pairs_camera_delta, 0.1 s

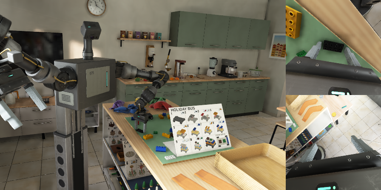R -302 50 580, 52 83 22, -8 31 -95, 110. L -19 258 1636, -5 96 26, -74 -21 64, 75. Base. Camera 702, 5 -97 -26

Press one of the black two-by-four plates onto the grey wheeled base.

R: position x=+0 y=+0 z=+0 | L: position x=+0 y=+0 z=+0 rotation rx=+0.0 ry=-0.2 rz=-0.1 | base forward=+0 left=+0 turn_left=+0.0
